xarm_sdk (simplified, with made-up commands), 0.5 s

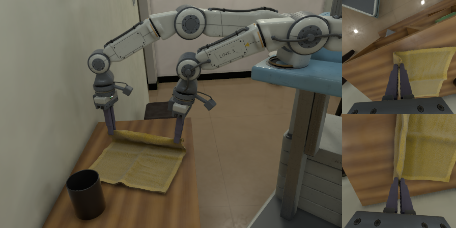R 740 -583 893, 3 0 -100, 92 40 3, 5. L 645 -364 894, 8 -18 -98, 92 39 1, 4. Camera 1176 138 1363, -63 -62 -46, -67 74 -7
right.set_servo_cartesian([740.2, -583.3, 893.3, 178.3, 0.5, 113.4])
right.set_gripper_position(48)
left.set_servo_cartesian([644.8, -364.3, 893.6, 179.7, 11.5, 113.0])
left.set_gripper_position(44)

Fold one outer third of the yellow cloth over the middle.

right.set_servo_cartesian([791.7, -558.8, 857.8, 176.9, 4.9, 113.4])
right.set_gripper_position(44)
left.set_servo_cartesian([695.9, -342.8, 859.1, 177.7, 15.4, 106.6])
left.set_gripper_position(42)
